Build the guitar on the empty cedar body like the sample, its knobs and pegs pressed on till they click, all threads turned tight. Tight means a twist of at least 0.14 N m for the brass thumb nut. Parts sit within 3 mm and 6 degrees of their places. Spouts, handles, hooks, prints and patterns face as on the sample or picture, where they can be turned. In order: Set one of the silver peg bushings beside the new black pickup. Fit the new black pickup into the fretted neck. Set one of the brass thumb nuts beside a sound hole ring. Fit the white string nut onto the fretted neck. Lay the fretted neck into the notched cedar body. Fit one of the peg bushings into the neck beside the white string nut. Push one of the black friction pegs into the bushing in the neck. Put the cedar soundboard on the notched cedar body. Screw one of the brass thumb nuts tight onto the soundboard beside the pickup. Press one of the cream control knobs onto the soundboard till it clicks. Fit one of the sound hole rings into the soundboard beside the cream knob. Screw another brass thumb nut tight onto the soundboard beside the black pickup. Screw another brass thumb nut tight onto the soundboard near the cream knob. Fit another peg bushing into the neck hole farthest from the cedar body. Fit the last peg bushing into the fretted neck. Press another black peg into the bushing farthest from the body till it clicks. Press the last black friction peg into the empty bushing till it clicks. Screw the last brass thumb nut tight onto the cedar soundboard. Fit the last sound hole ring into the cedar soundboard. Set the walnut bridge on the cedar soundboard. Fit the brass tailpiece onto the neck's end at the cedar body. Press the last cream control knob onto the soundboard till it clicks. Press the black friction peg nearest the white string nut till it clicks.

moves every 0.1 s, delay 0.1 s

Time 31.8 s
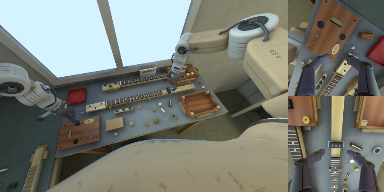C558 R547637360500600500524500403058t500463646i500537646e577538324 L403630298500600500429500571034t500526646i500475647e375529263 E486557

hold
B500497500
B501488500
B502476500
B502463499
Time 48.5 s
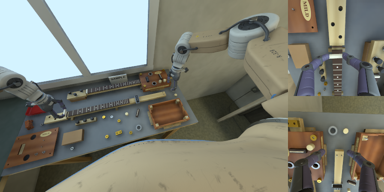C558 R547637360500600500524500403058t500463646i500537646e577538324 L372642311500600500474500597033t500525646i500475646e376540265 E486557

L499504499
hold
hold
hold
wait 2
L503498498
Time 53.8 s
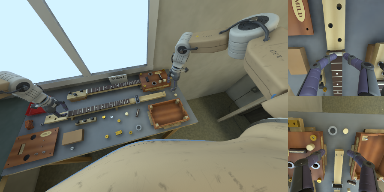C558 R547637360500600500524500403058t500463646i500537646e577538324 L372648311500600500475500597016t500528646i500496646e378544266 E486557

L501505498t500491498i500509495
Lt500492498
Lt500496499i500503499
L501500498t500499500i500498502
Li500498503
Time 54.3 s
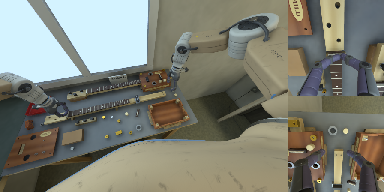C558 R547637360500600500524500403058t500463646i500537646e577538324 L372649311500600500475500597000t500520644i500504641e378545266 E486557

R500498498 L501499498
R494499497 L501494498
R487499494t500501500i500499500 L502489499
R478500491t500505500i500493499 L507484501t500503501i500490503
R471500488t500501500i500498500 L513481502t500511502i500474504
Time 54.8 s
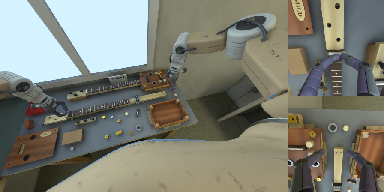C558 R542637358500600500524500403055t500464646i500536646e574538324 L373646311500600500475500597003t500521644i500501644e377542266 E486557

R463500485i500501500 L519486503t500515502i500464503
R457500484 L520494504t500513501i500470501
R452501483i500502500 L518498503
R452501483 L513500502
R455502482500499500500 L509500501
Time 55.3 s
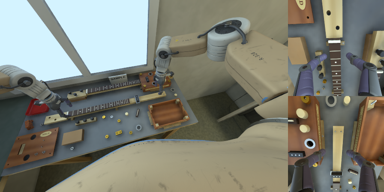C558 R521638351500600500524500403055t500464646i500536646e562540324 L381642313500600500475500597053t500536646i500466647e379540267 E486557

R460502484 L506500499
R466503486 Li500499500
R473504489 L502499499
R481506492
R488507494
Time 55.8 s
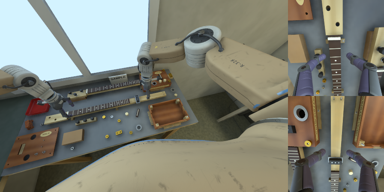C558 R502640345501600500525500403055t500464646i500536646e544544320 L383643314500600500475500597056t500537646i500464647e380541268 E486557

R495505496
R499503498
hold
hold
hold
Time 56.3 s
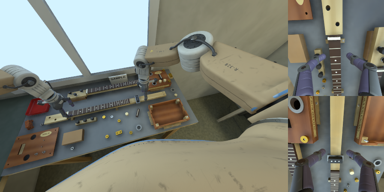C558 R499643344500600500525500403055t500464646i500536646e540547318 L383643314500600500475500597056t500537646i500464647e380541268 E486557

hold
hold
R503499498
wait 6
R502504499 L502504497
R503510500 L503510496500499501500
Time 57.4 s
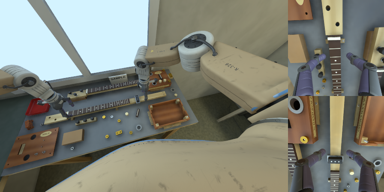C558 R499643344500600500525500403055t500464646i500536646e540547319 L383643314500600500475500597056t500537646i500464647e380541268 E486557

R503514499500499501500 L503514497
R502515499 L503514498
R502514499 L502513499
R502511498 L501511498
R502509498 L501509499
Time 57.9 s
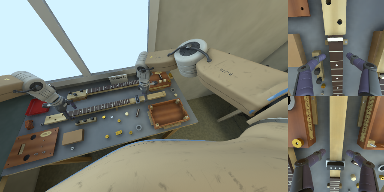C558 R500651344500600500526500403055t500464646i500536646e538553317 L384651313500600500474500597056t500537646i500464647e382547270 E486557

R501507498t500505500i500495500 L501507499t500495500i500505500
R502506498 L501505499
R502503498 L502503499t500495500i500505500
R502500499t500504500i500495500 Lt500495500i500505500
Rt500504500i500495500 Lt500495500i500505500
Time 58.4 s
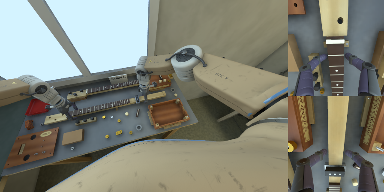C558 R500655344500600500526500403047t500468646i500532646e537555315 L384655313500600500474500597047t500532646i500468647e383549270 E486557

Rt500504500 Lt500494500i500505500
Rt500504500i500496500 Lt500494500i500505500
Rt500504500i500496500 Lt500494500i500505500
Rt500504500i500496500 L501498498t500498500i500502500
Ri500495499 Lt500491497i500514496
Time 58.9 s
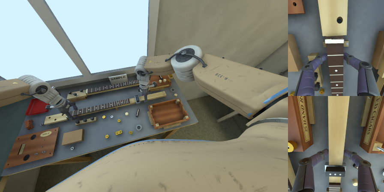C558 R499655344499600500526500403035t500475646i500526647e537555315 L384655313500600500474500597034t500525647i500474647e383549270 E486557

R502499498t500510497i500483495 Lt500483493i500525490
R502498498t500518493i500472489 L501497499t500478491i500533486
R502493498t500521492i500469487 L501493499
R502487498t500522492i500469487 L501487499t500478491
R503480498 L502480498
R504476497 L503475497
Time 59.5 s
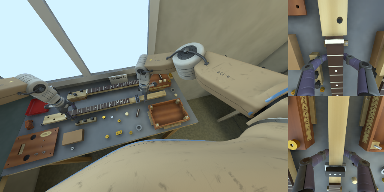C558 R500652344500600500526500403032t500476645i500524646e538554316 L384652313500600500474500597032t500523646i500475646e382548269 E486557

R508472495 L507471494
R513470490 L512469491
R521477484e526481511 L520475485
R528483478 L527483479
R532491475 L531491476
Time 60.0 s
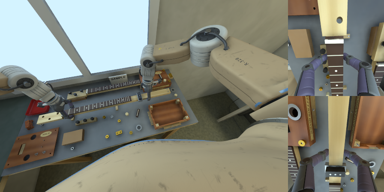C558 R506640339499600501526501403032t500476645i500524646e549544322 L390640308499600501474499597032t500523646i500475646e377539265 E486557

R531496476 L531496476
R532499475 L531498476
R532498475 L531499476
R531498476 L531498475
R531499476 L531498476
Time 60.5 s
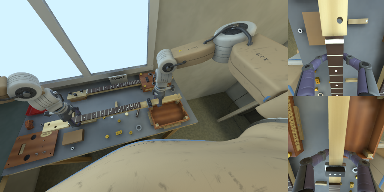C558 R522639327499600501525501403032t500476645i500524646e567542324 L406639296499600501474499597032t500523646i500475646e375539263 E486557

R530500477 L530499477
R528500479 L527500479
R523503482 L522503482
R518507485 L518506486
R512509490 L512509490
